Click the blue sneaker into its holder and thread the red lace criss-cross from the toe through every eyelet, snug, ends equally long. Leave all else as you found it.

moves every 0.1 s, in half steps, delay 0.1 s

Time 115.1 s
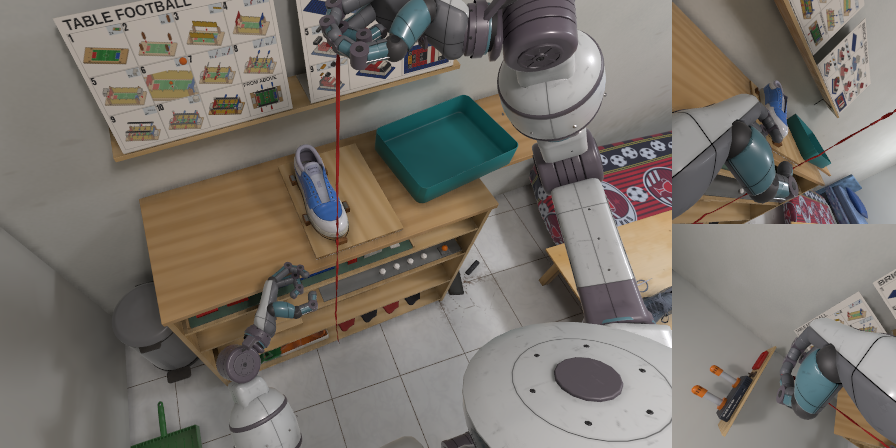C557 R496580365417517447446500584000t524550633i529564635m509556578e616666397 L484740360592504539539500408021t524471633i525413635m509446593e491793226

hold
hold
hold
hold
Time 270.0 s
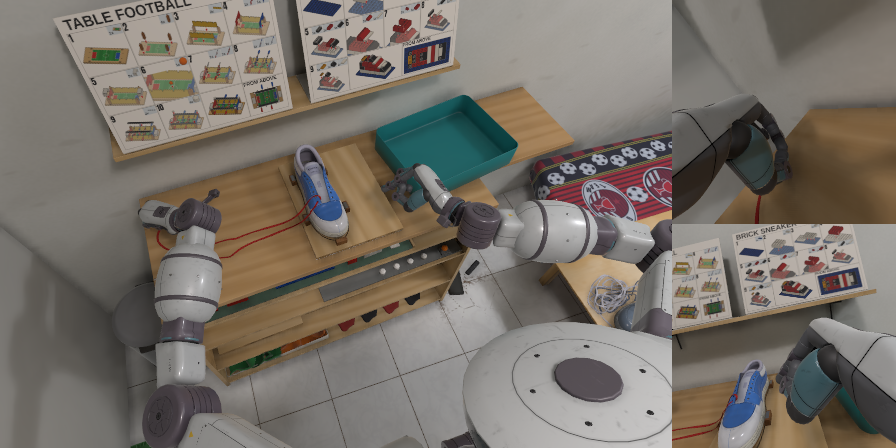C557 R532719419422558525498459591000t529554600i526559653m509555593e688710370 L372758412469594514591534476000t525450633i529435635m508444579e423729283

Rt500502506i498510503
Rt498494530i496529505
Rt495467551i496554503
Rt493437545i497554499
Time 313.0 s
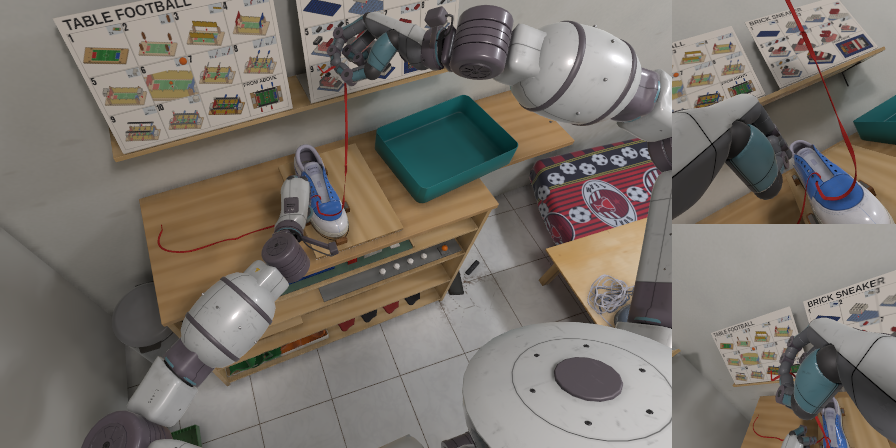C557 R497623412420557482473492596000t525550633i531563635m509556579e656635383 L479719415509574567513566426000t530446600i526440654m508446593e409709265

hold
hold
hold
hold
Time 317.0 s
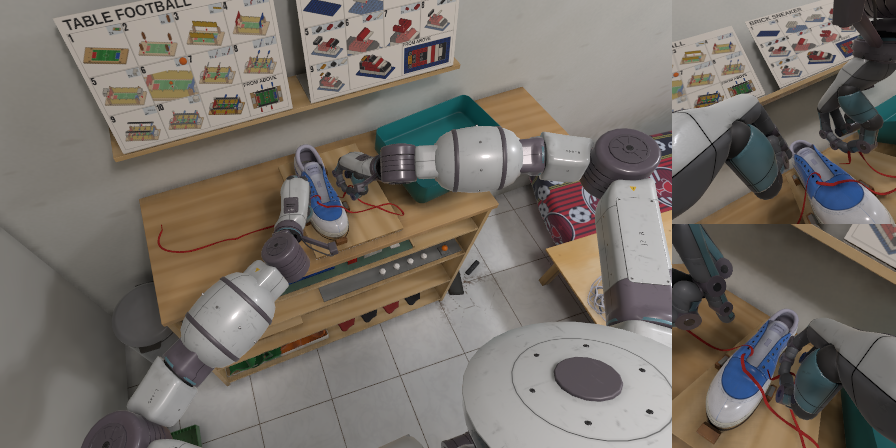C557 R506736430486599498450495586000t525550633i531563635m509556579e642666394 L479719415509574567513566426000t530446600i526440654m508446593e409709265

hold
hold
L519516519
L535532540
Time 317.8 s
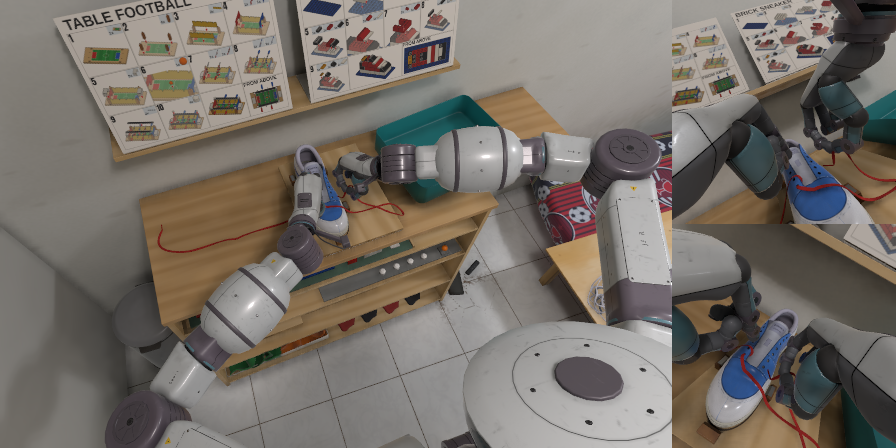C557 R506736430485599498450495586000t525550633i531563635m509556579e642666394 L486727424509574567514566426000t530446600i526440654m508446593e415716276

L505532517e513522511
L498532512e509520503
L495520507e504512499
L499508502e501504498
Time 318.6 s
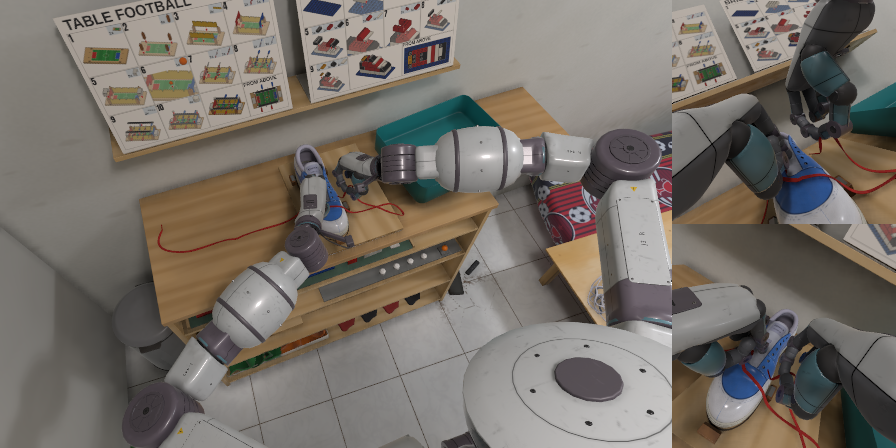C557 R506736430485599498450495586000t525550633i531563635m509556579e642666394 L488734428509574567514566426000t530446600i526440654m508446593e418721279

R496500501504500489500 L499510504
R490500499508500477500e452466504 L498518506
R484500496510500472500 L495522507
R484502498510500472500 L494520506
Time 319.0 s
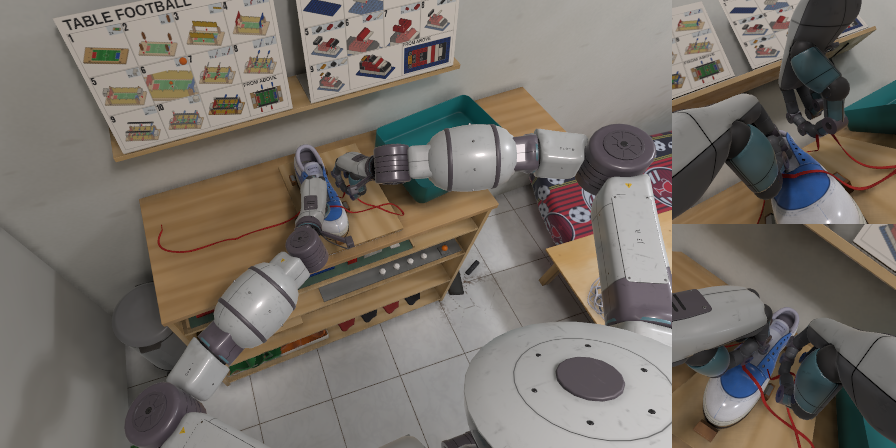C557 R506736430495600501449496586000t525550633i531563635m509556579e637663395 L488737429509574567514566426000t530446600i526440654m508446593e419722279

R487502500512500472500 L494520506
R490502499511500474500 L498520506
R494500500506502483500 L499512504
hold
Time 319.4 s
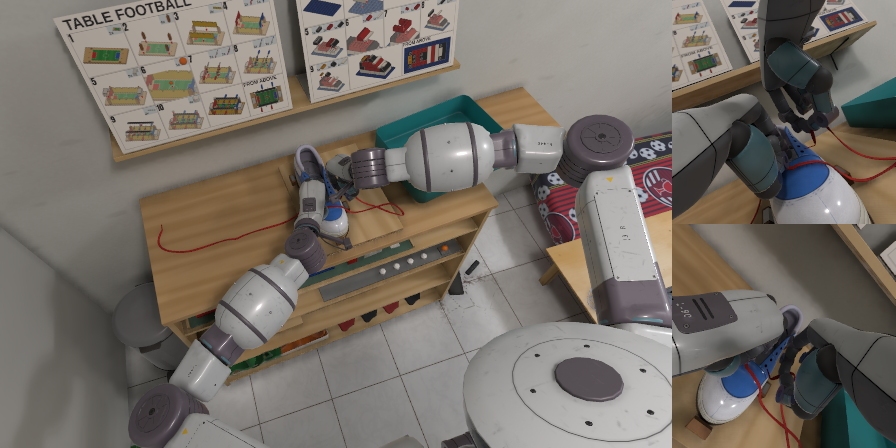C557 R504736430514599508449500586000t525550633i531563635m509556579e624657395 L487740430509574567514566426000t530446600i526440654m508446593e420725279

R499500502501500498500
L499506502
hold
Lt500499500
R499502502 Li499501500
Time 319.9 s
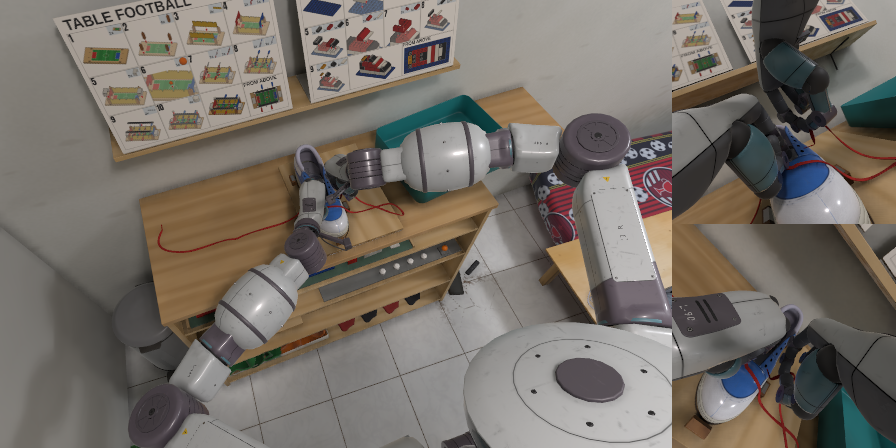C557 R504736430515598509450500586000t525550633i531563635m509556579e622657395 L487740430509574567514566426000t530445600i526440654m508446593e420724279

R499504502
hold
Li500502499
Li500503499
hold
R499502504 Lt500501500i500503499
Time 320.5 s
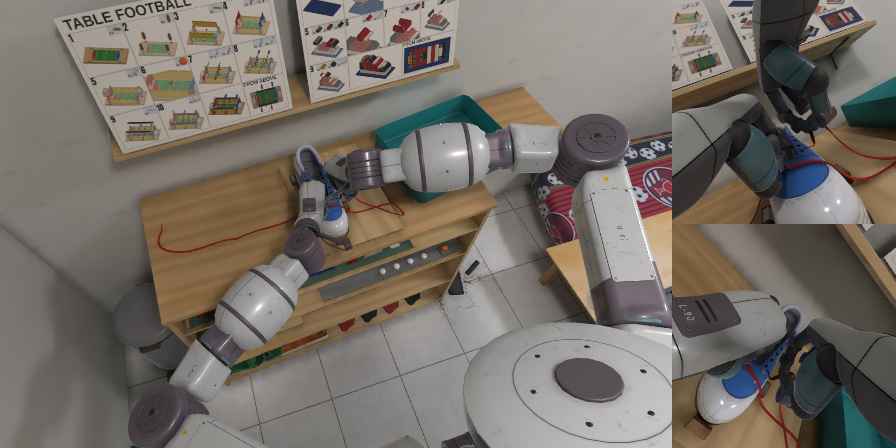C557 R504736430515598509449500586000t525550633i531563635m509556579e622657395 L487741430509574567514566426000t530445599i526440654m508446593e420725279

hold
R497504503 Li500502499
R497504503 Li500502499
R499504504
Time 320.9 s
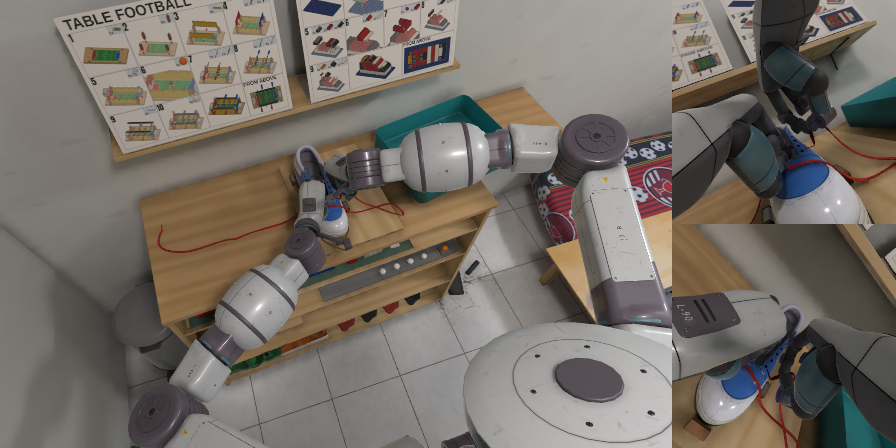C557 R503737431515598509450500586000t525550633i531563635m509556579e622657395 L487740430509574567514566426000t530445600i526441653m508446593e420725279

Li499500500
R499502502 Li499499500
hold
hold
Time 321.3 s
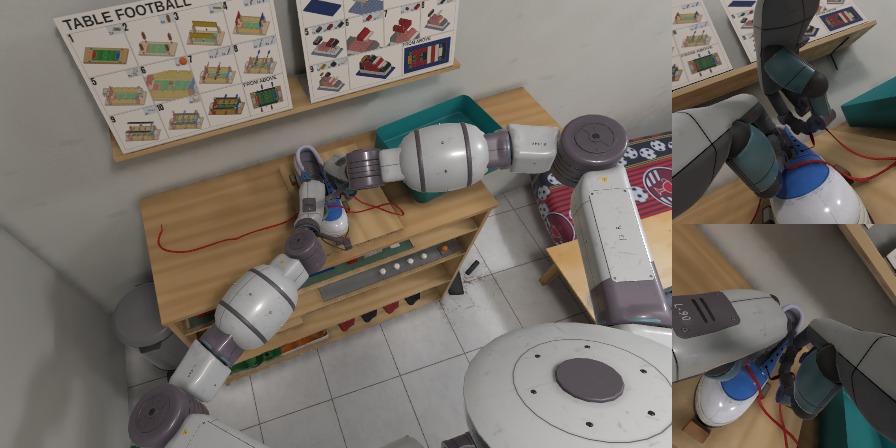C557 R503737431515598509450500586000t525550633i531563635m509556579e621657395 L487740430509574567514566426000t530445600i526440653m508446593e420725279

Li499498501
Li499497501
R497502503 Li499499500
R492504504 Li501506498
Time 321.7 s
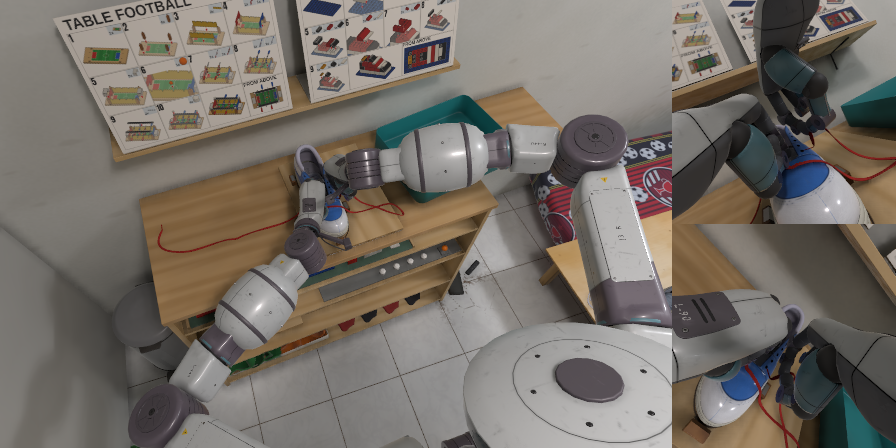C557 R503737431515598509450500586000t525550633i531563635m509556579e621657395 L487740430509574567514566426000t530445600i525438654m508446593e420724279

R490502505 Li500504498
R488496504e490492499
R486492503 Li500503499
R484492503 Li500502499
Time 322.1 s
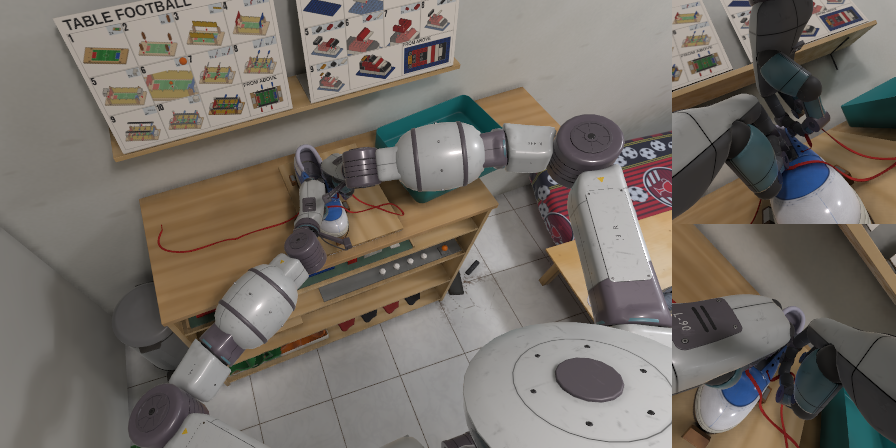C557 R501737432515598509449500586000t525550633i531563635m509556579e620657395 L487740430509574567514566426000t530446600i526441653m508446593e420724279

R486498503
R488500504 Li500502499
R492506506 Li500501499
R495512507 Lt500499500
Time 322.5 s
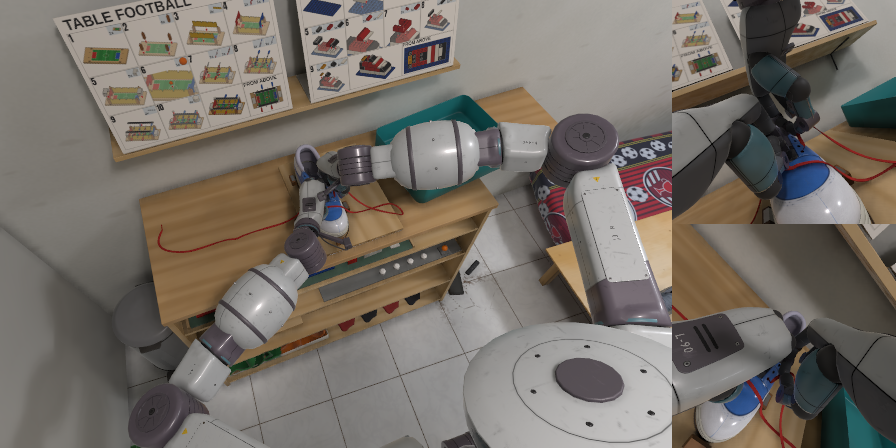C557 R498736432515598509450500586000t525550633i531563635m509556579e617657395 L487740430509574567514566426000t530446600i526441653m508446593e420724279

R498512506
R498508506 Li499500500
hold
Li500501500
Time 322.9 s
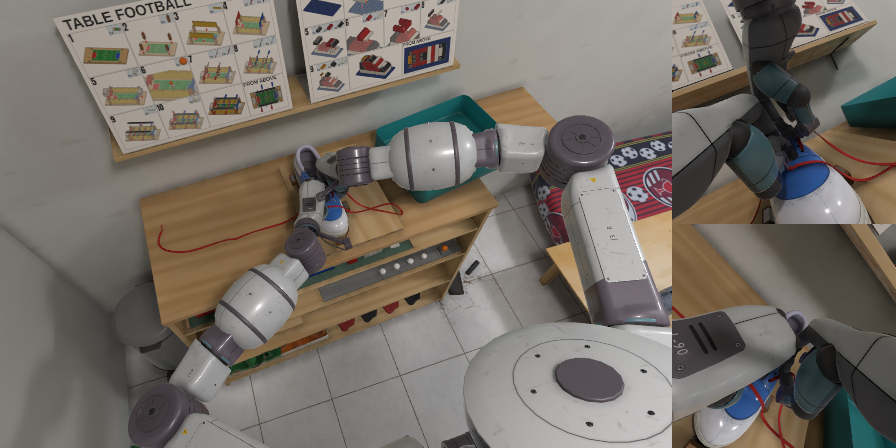C557 R498738433515598509450500586000t525550633i531563635m509556579e616658395 L487740430509574567514566426000t530446600i526440654m508446593e420724279

hold
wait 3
R503504497505494510500 Li500502499
R506504494510488519500
R509506493515484524500e563518501 Li500503499
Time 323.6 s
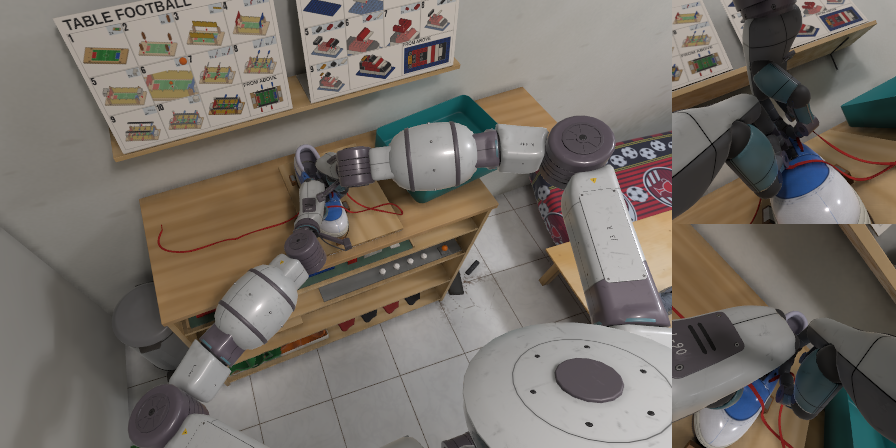C557 R498738433513599510448498585000t525550633i531563635m509556579e618659396 L487740430509574567514566426000t530445599i526440654m508446593e420725279

R506506496515482529500
R506510496514480531500 Li500504499
R507510498514480531500 L499506504i500502499
R507510498517480529500
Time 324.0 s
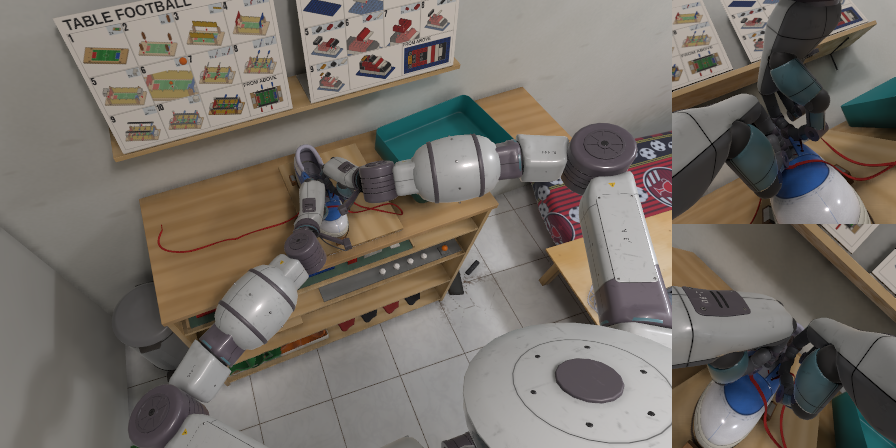C557 R498739432492597522440478577000t525550633i531563635m509556579e631665396 L487740430509574567514566426000t530445599i526440654m508446593e420725279

R503510499517480529500
R501512498516480531500e557570491 Li500501499
R500514500514482531500
R500514500514484526500
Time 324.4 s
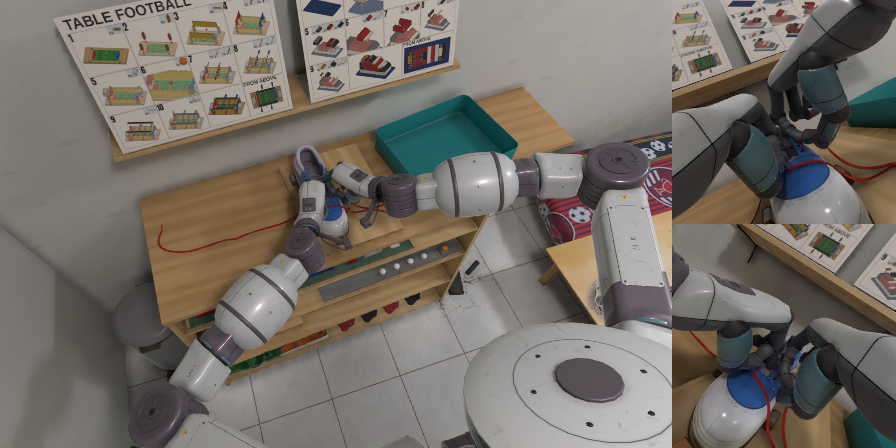C557 R498740432469590530437456564000t525550633i531563635m509556579e644677394 L487740430509574567514566426000t530445600i526441653m508446593e420724279

R498512499512486521500 Li500501500
hold
hold
hold
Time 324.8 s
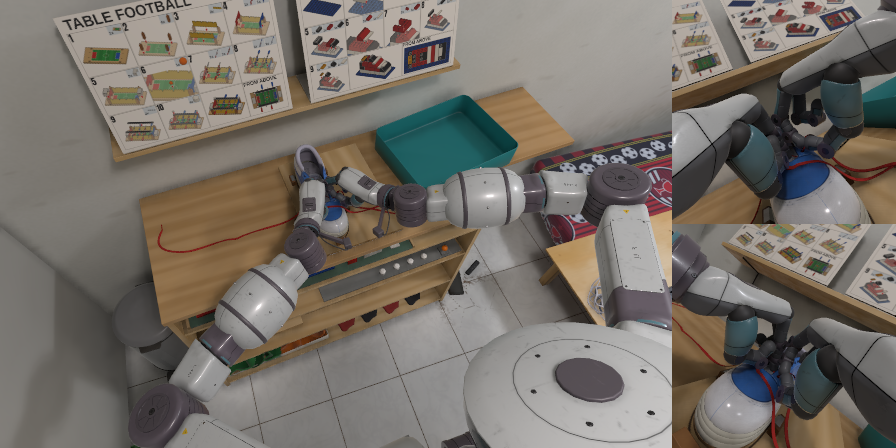C557 R497742432454582533438443555000t525550633i531563635m509556579e651689392 L487740430509574567514566426000t530445600i526440654m508446593e420724279

R499504502499500502500
hold
R501502503
hold
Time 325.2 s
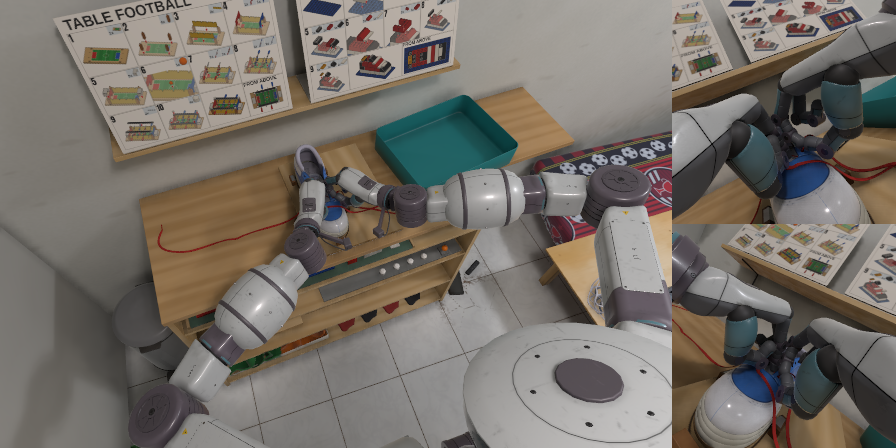C557 R497742432453582533439443555000t525550633i531563635m509556579e652690392 L487740430509574567514566426000t530445600i526440654m508446593e420725279

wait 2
L498506506
L497504509
L495504513
L495506513
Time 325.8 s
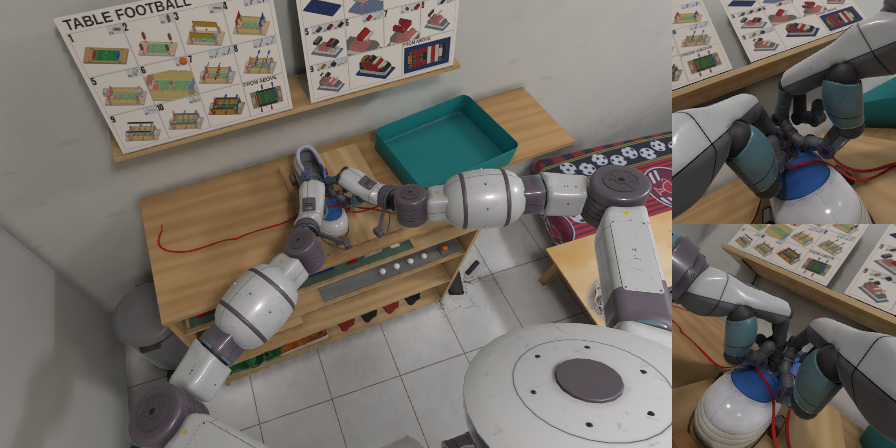C557 R497742432453582533439443555000t525550633i531563635m509556579e652690392 L487740431509574567514566426000t530445600i526440654m508446593e420724280

L495508509
L495510507
hold
Li500502499
hold
L499508504
L499504502t499498500i500501500
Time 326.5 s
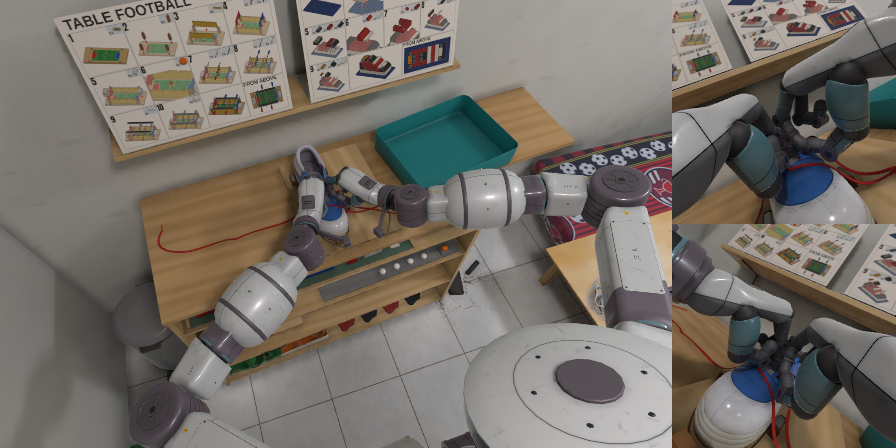C557 R497742432453582533439443555000t525550633i531563635m509556579e652690392 L486740432509574567514566426000t530446600i526441653m508446593e420724280

hold
hold
hold
hold
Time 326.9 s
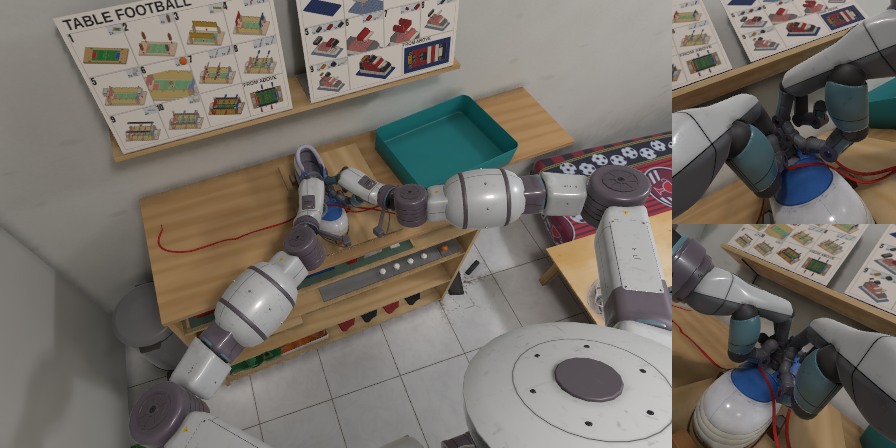C557 R497742432453582533439443555000t525550633i531563635m509556579e652690392 L486740432509574567514566426000t529444599i526440654m508446593e420724280

R500500500511492500500 Lt500500501
R500500500523484502500 Lt501500501
R500502500526480503500
R498502499526480503500e516532491
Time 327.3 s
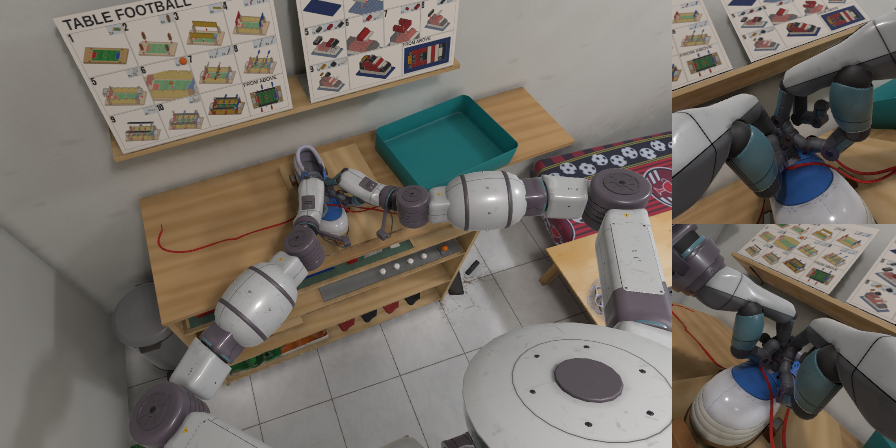C557 R497742432450578538436437544000t525550633i531563635m509556579e653692391 L486740432509574567514566426000t530444599i526440654m508446593e420724280

R498500499526480503500 Le498496499
R498500499526480503500
R500502500525480502500 Lt500501501
R500502500525482502500
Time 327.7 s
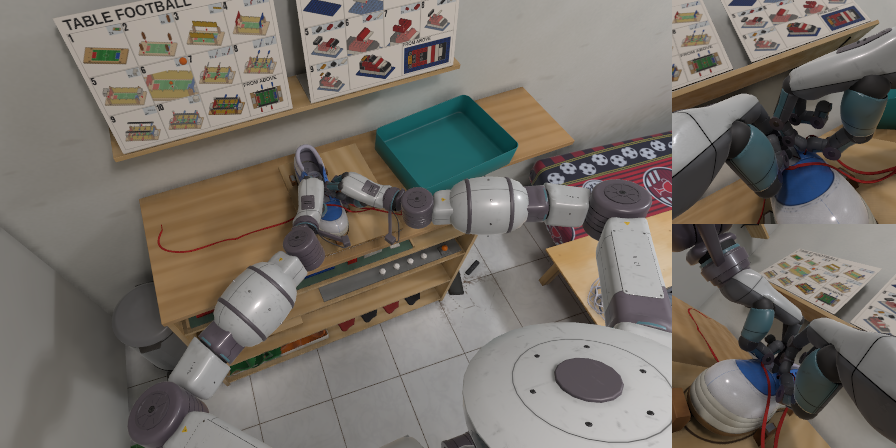C557 R496741432443569544432430522000t525550633i531563635m509556579e657699389 L486740432509574567514566426000t530445600i526440654m508446593e420724280

R500500500524482504500
R500502500524482504500
R500502500522482504500
R500500500520484503500
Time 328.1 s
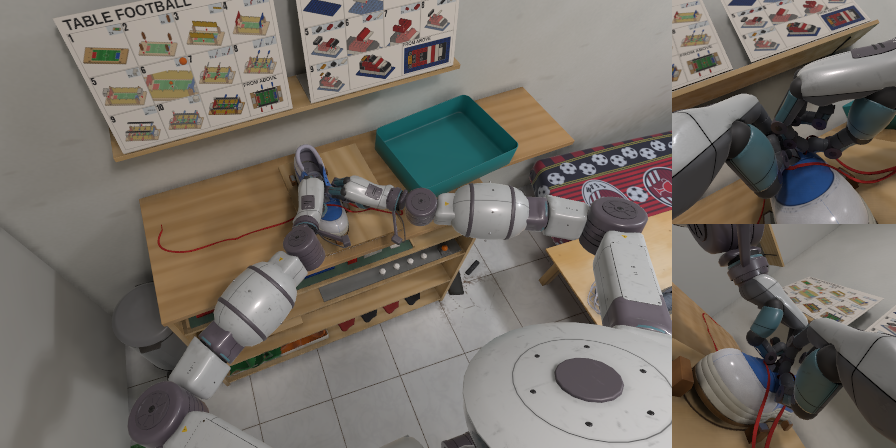C557 R496741432436560548432427500000t525550633i531563635m509556579e659710386 L486740432509574567514566426000t530445600i526441654m508446593e420723280

R499500502514490503500
R500502500
hold
hold
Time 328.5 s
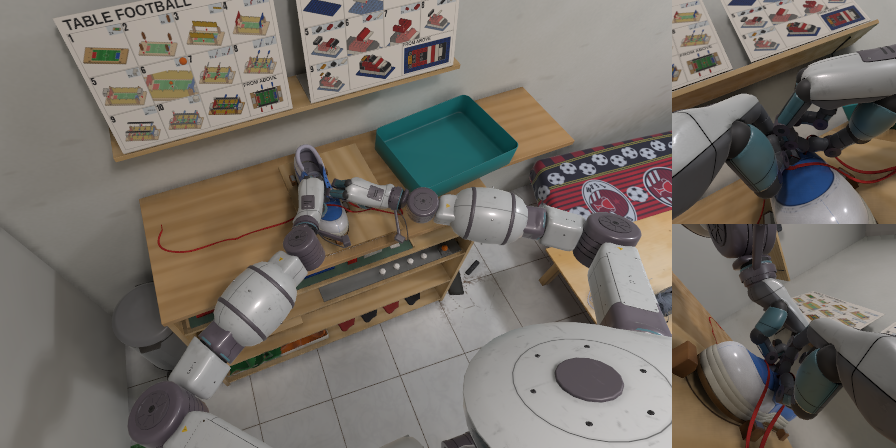C557 R496740432432556548433427490000t525550633i531563635m509556579e660720382 L486740432509574567514566426000t530445600i526441654m508446593e420723280

R499500502
hold
L500496500503500497500
L500486500505500491500
L496480499508500484500
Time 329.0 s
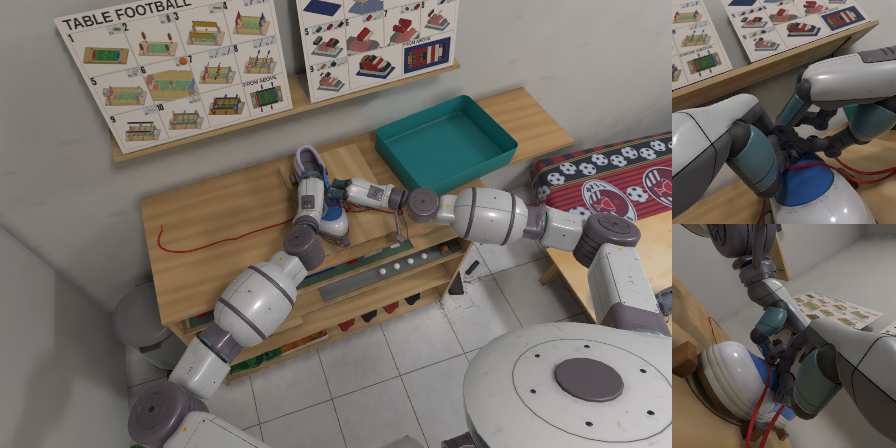C557 R496741432432556548433427490000t525550633i531563635m509556579e660721382 L486739432509573567514566426000t530445600i526441654m508446593e420724280

L492474497511500474500
L486470493513500471500i500499500
L479466486513500471500i500499500e498524465
L468466470511500476500t500500499i500501500e487508453
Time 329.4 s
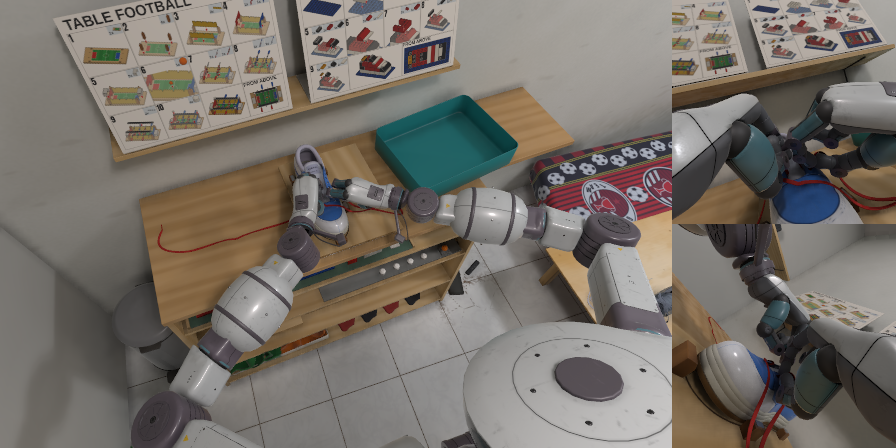C557 R496741432432556548433427490000t525550633i531563635m509556579e660721381 L485734431521566572525568431000t530446600i526441653m508446593e420729276

L459472455508498484500
L460484445508492488500i500501500
L473502444510484489500
L498524446514470490500i500499500e533578456
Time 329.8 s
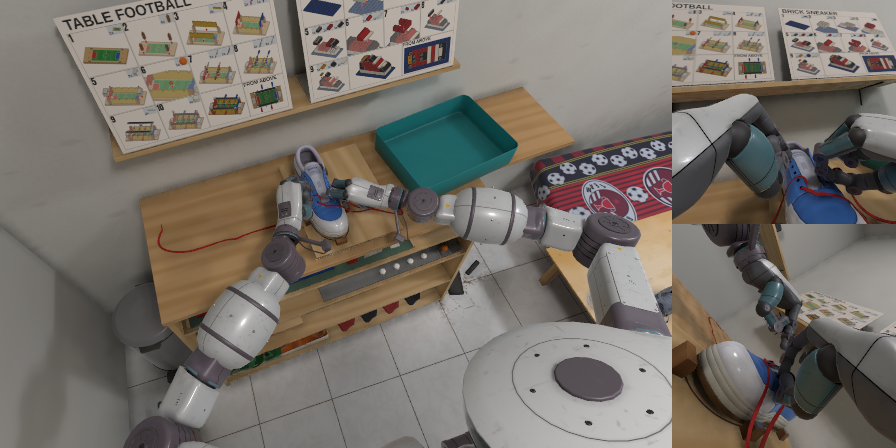C557 R496740432432556548433427490000t525550633i531563635m509556579e660721382 L478728423527558577536568436000t530446600i526441653m508446593e417731264

L518540451518456492500e562608475
L531550454520446490500e594636491
L534554453521444488500e615642499
L525540465515458493500e591600501
